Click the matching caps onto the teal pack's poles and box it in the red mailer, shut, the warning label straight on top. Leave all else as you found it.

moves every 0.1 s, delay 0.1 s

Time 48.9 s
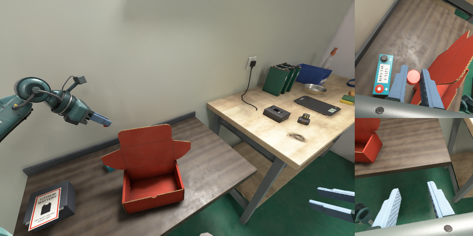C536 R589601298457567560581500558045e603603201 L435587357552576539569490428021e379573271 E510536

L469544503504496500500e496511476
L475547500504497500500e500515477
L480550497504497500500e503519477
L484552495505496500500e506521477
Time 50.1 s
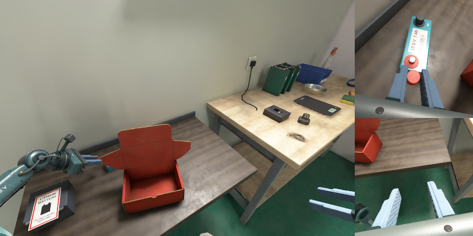C536 R589601298457567560581500558045e603603201 L414636354546568557577500437021e383590249 E510536

L507501510
L513503519
L514504522
L511505518
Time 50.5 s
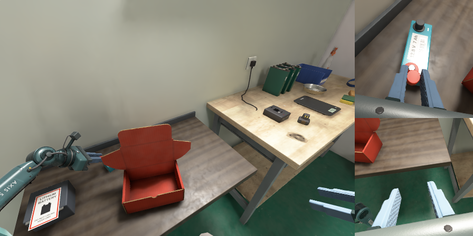C536 R589601298457567560581500558045e603603201 L417637359547568556577500436021e384592253 E510536

L506506510
L502508503
L500508500
L500508500
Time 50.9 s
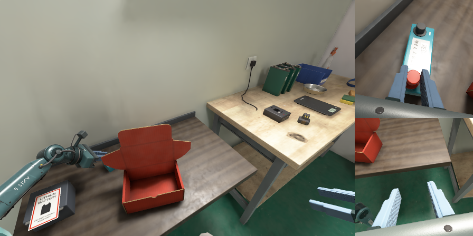C536 R589601298457567560581500558045e603603201 L420640363546568556577500436021e388594258 E510536

L500509500
L499511500
L499509499
L498512498
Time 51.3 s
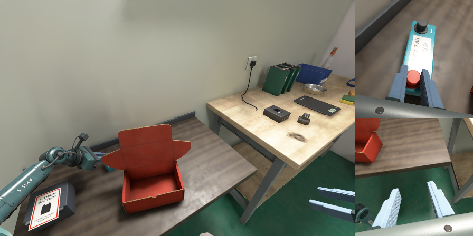C536 R589601298457567560581500558045e603603201 L420642363547568557577500436021e389595258 E510536

L498513498
hold
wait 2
L498512498
L498514498
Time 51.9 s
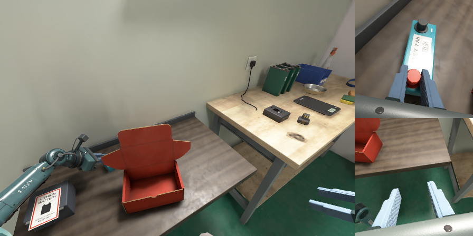C536 R589601298457567560581500558045e603603202 L419643364547567558577500436021e389596258 E510536

L498516498
L497518497
hold
hold
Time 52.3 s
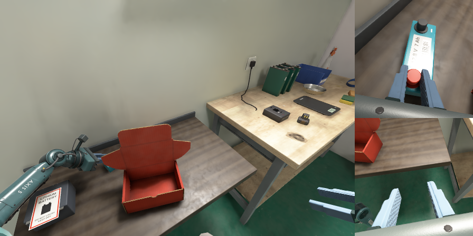C536 R589601298457567561581500558045e602603202 L419643364548566558577500436021e389596258 E510536

L497520497
L497523497
L497525497
L497527496
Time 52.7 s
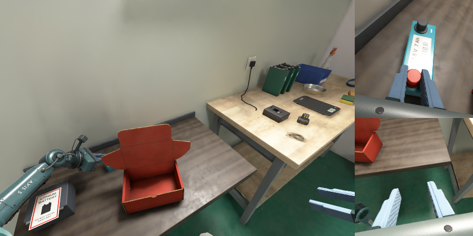C536 R589601298457567561581500558045e602603202 L419643364548565559577500436021e389597258 E510536

hold
hold
L498515498
L499504499495499504510e498498501
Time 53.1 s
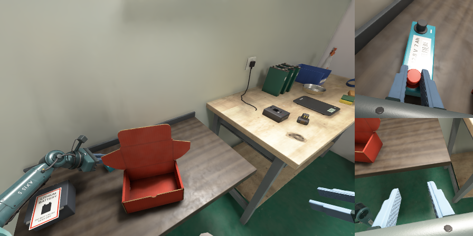C536 R589601298457567561581500558045e602603202 L419643364549564559577500436021e389597258 E510536

L500502499e499498501
hold
L500501499
L500499500
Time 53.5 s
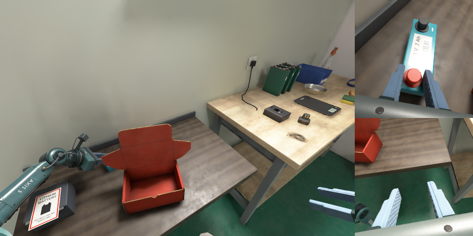C536 R589601298457567560581500558045e603603201 L420643363546568557578500437031e389596258 E510536

L500489500500500500500
L500479500
L500483500
hold
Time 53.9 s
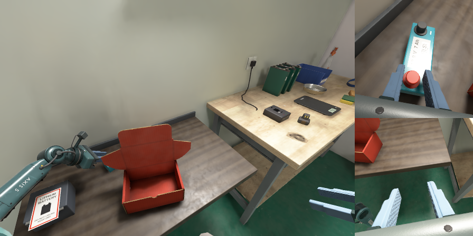C536 R589601298457567560581500558045e603603201 L420639363546568557578500437031e388594257 E510536

hold
hold
L500500501
L500500501500500500469
hold
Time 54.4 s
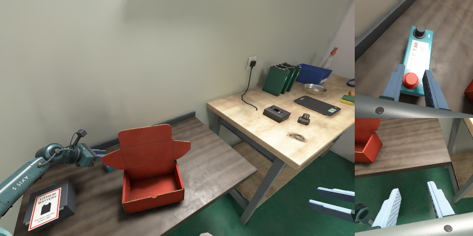C536 R589601298457567560581500558045e603603201 L420637363546568557578500437031e387594257 E510536

hold
hold
hold
hold
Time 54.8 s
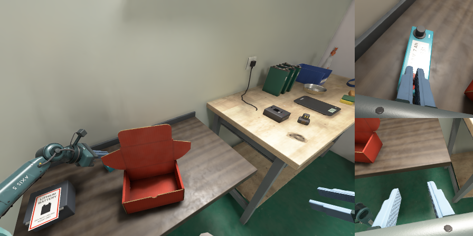C536 R589601298457567560581500558045e603603201 L420638363546568557578500437001e387594258 E510536

hold
hold
L500501500
L499504500
L499508499
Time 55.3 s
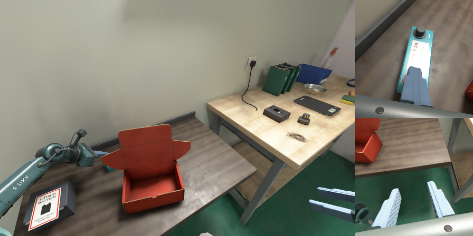C536 R589601298457567560581500558045e603603201 L420638363546568557578500437000e387594258 E510536

L499510499
L499511499
L499515498
L499519497
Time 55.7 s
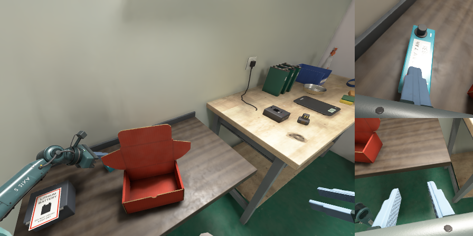C536 R589601298457567560581500558045e603603202 L419639364546567558578501437000e388595258 E510536

L500523496
L500526495
L500527494
hold
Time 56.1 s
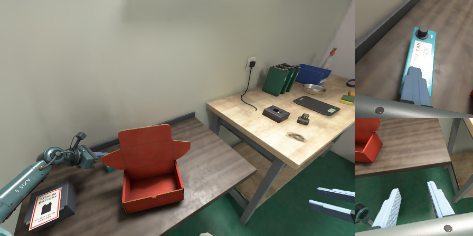C536 R589601298457567561581500558045e602603202 L418640365547565560578502438000e388596258 E510536

hold
L502511495
L503497496
L502494499
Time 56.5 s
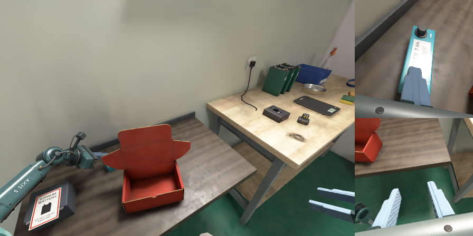C536 R589601298457567560581500558045e603603201 L419639363547567558578501437000e388595257 E510536

hold
hold
L500499500
L500498501499500500540
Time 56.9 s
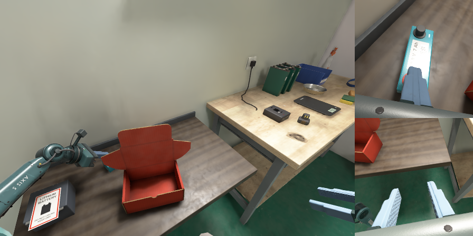C536 R589601298457567560581500558045e603603201 L420638363546568557578500437000e387593258 E510536

L501490504497501502540
L502484507494501505540
L503485508490501507540
L504492509488501509540
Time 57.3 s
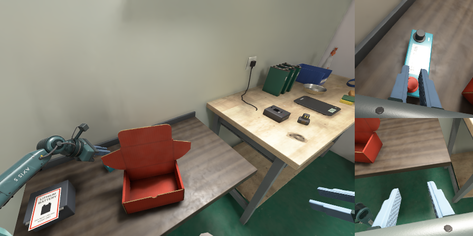C536 R589601298457567560581500558045e603603201 L420633365543574552577499436022e386591261 E510536

L505497510487501510540
L508500510487500511540
L517502511488500511540
L525503512489500511532
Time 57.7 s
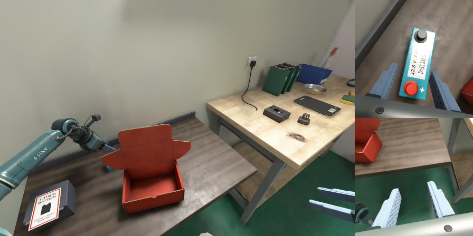C536 R589601298457567560581500558045e603603201 L424632369532588536576499435058e389587274 E510536

L518502508494499507500
L507500503498499503500
hold
L500500500
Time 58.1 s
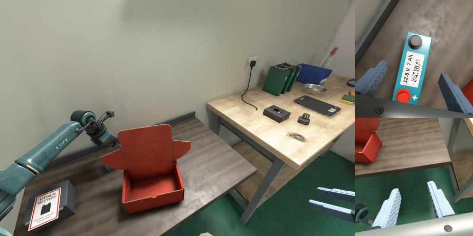C536 R589601298457567560581500558045e603603201 L430632372524593529577500436085e396587284 E510536

L501503501
L501516501
L501530501
L501533500e510512498
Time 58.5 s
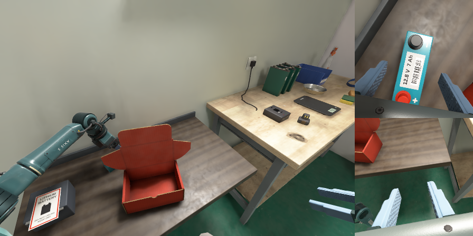C536 R589601298457567560581500558045e603603201 L430637373524593529577500436085e397588284 E510536

L501528500e509511498
L500523500
L500520500
L500513500
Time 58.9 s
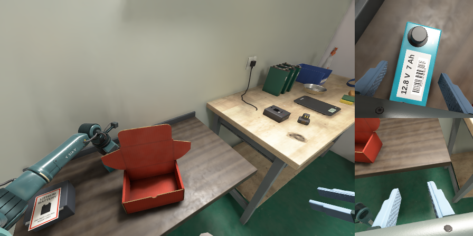C536 R589601298457567560581500558045e603603201 L430648373524593529577500436085e400592284 E510536

hold
hold
L500500500500500500460
L500500500500500500460
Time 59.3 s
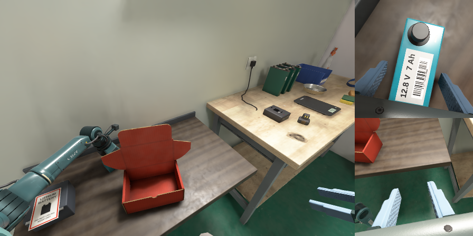C536 R589601298457567560581500558045e603603201 L430651373524593529577500436085e401593284 E510536

L500500500500500500460
L500499500500500500460
L500500500500500500460
L500500500500500500490
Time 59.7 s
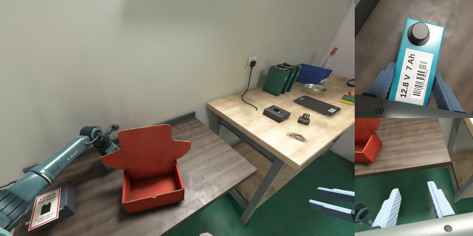C536 R589601298457567560581500558045e603603201 L430651373524593529577500436058e401593284 E510536

L500500500500500500490
L500500500500500500490
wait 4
L500485500
L499470499500501500500
L495454496499502499500
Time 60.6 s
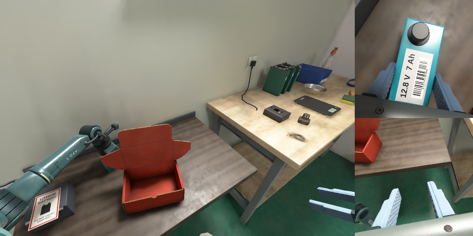C536 R589601297457567560581500558045e603603201 L431648372524593528577500436058e401592283 E510536

L491447489498503498500
L487444485497504498500
L486445482497505498500e482482495
L487447479497505498500e482483493
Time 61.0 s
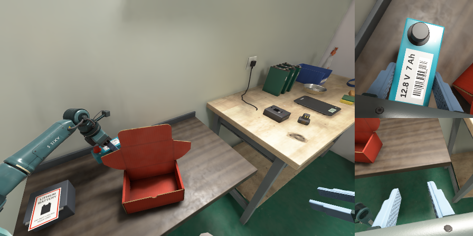C536 R589601298457567560581500558045e603603201 L426627367527594523573496432058e393585282 E510536

L487450475496505498500e480480491
L487451469497506498500
L489454464497507497500
L494460458497507497500
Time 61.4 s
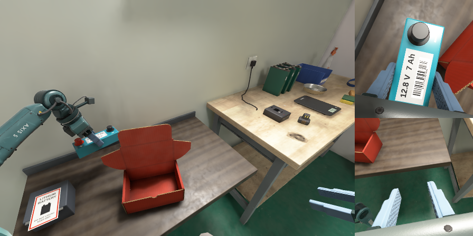C536 R589601298457567560581500558045e603603201 L421607355531594516567490427058e385577278 E510536

L498463455498507498500
L503466452498508498500e479475471
L508470451499508498500e483479471
L517476451499509498500e489490474
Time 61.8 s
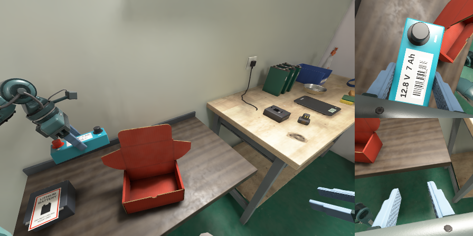C536 R589601298457567560581500558045e603603201 L420593336536593509559485420058e375567267 E510536

L525481453499510499500
L535490459501510499500
L542500467502509499500
L548509479503509499500
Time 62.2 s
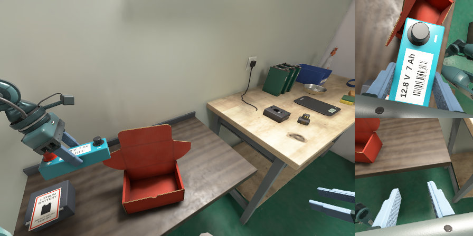C536 R589601298457567560581500558045e603603201 L432588318537593505548486413058e373566259 E510536

L549516490503508499500e504498518
L548523498503507499500e514519526
L547527504504507500500e524535531
L545530510504507500500
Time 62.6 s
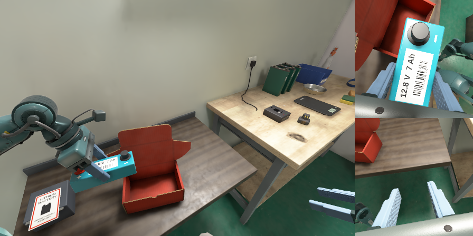C536 R589601298457567560581500558045e603603201 L452597314538592505537489408058e375569265 E510536

L543532513504506500500
L540534515504506500500
L536534517505505501500
L532535518504505501500
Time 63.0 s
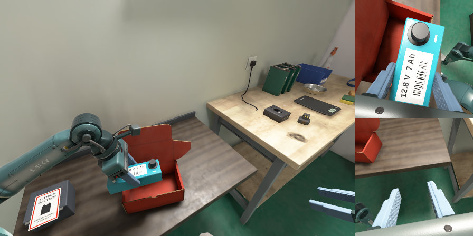C536 R589601298457567560581500558045e603603201 L470611320537593506528495404058e389585277 E510536

L527533518504504500500
L516520512503503500500
L506506505
hold
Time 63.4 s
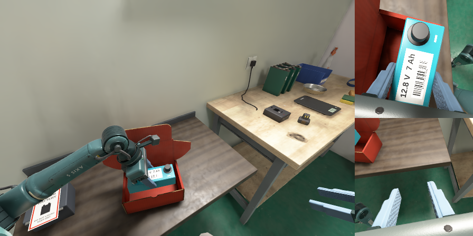C536 R589601298457567560581500558045e603603201 L479623326536593509523500403058e398592280 E510536

hold
L500511501
L499525502
L499532502
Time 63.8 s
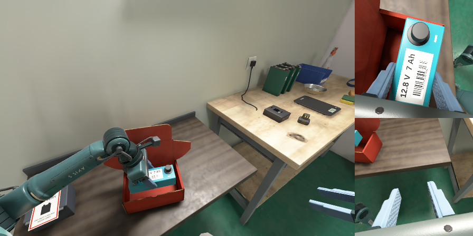C536 R589601298457567560581500558045e603603201 L479627326536593509523500403058e399593280 E510536

L499531502
L499531502
L499530503
L499524502
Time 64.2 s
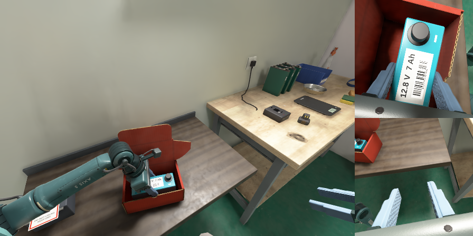C536 R589601298457567560581500558045e603603201 L479642327536593509523500403058e399596277 E510536

L499516501
L499511500
L500508499
L499504500
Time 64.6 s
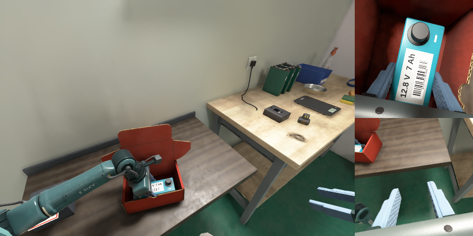C536 R589601298457567560581500558045e603603201 L479649328536593509523500403058e400598275 E510536

hold
hold
hold
L500498500
hold
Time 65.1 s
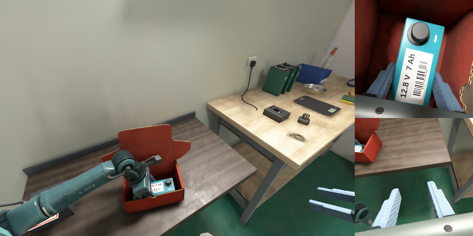C536 R589601298457567560581500558045e603603201 L479650328536593509523500403058e400598275 E510536

hold
hold
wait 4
L500498500500500500512
L500500500
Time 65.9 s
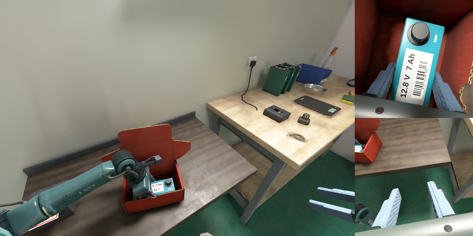C536 R589601298457567560581500558045e603603201 L479649328537593509523500403059e400598275 E510536

hold
hold
hold
hold
L500485498
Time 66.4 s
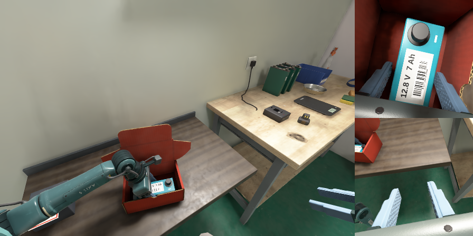C536 R589601298457567560581500558045e603603201 L479649328537593509523500403070e400598275 E510536

L501469497
L501461497
L501461496
L500460491
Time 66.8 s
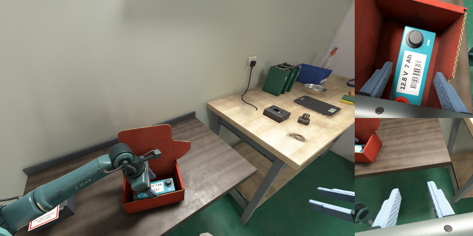C536 R589601298457567560581500558045e603603201 L479639327536593509523500403070e399596277 E510536

L498461486
L496465478
L496470474
L497482482
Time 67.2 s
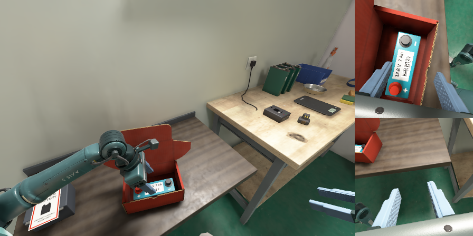C536 R589601298457567560581500558045e603603201 L478622321536593509524500403070e395591279 E510536

L499494493
hold
hold
hold
hold
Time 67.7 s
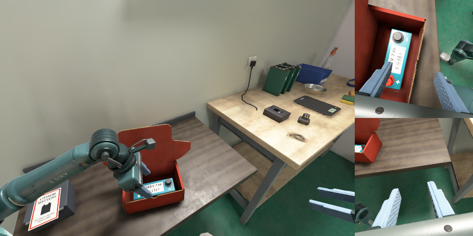C536 R589601298457567560581500558045e603603201 L477618316536593509523500403070e393589278 E510536

B499496506
B498490516
B497483527
B496476536
B495471544
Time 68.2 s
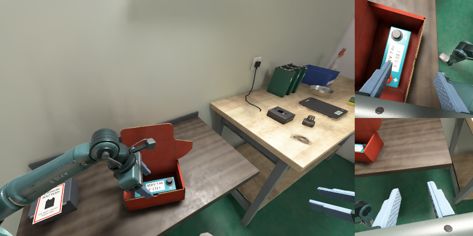C536 R589601298457567560581500558045e603603201 L477618316537593509523500403070e394590278 E510536

B495467550
B495466552
B495466552
B495468551
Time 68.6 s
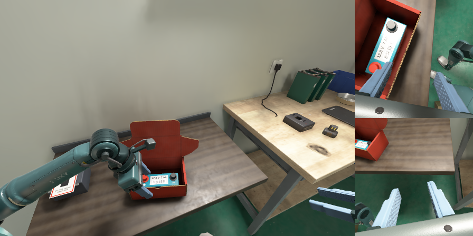C536 R589601298457567560581500558045e603603201 L477618316537593509523500403070e393590278 E510536

B495471546
B496475538
B497481528
B498488518
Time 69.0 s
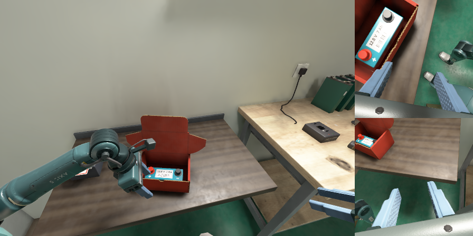C536 R589601298457567560581500558045e603603201 L477618317537593509523500403070e393590278 E510536

B499496508
hold
hold
hold
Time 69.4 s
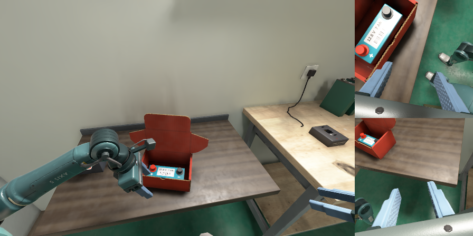C536 R589601298457567560581500558045e603603201 L477618316536593509523500403070e393590278 E510536

hold
hold
hold
R485500517500495500495 L502482513500502496460
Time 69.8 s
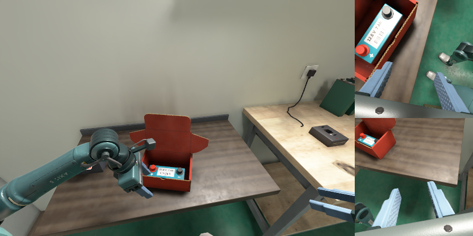C536 R589601298457567560581500558045e603603201 L477618316537593509523500403070e394590278 E510536

R469499533501490500500 L505464526500504493460
R463499541501488500500e514499547 L507458534500504492460
R462499540501488500500e508501551 L510460534501504492460
R461499538501487501500e502501553 L512461534501504492460
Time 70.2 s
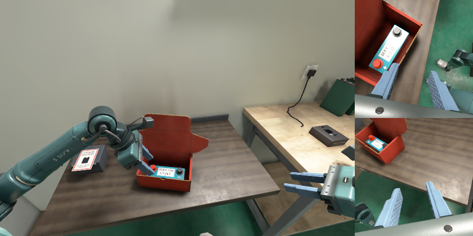C536 R577601311449567554572500569040e608602214 L479604327545589507518498402045e396587284 E510536

R461499538501485501500e496501555 L514463536501504492460
R461499538501484501500e490500557 L515465538501505493500
R461499538501484500500e485498556 L516467539501505494500
R460499537501484500500e481495555 L516469539501505494500
